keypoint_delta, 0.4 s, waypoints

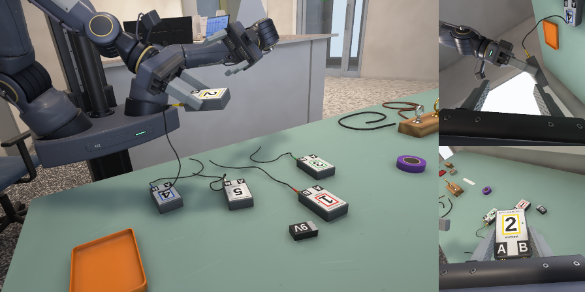R -48 126 551, 80 58 -16, -32 18 -93, 54. L -5 62 661, -59 14 -79, 52 82 -25, 74. Camera 362, -4 40 92, 100 9 0

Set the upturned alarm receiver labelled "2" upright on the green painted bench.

R547522522476525421439517462 L506478531500548533556523449
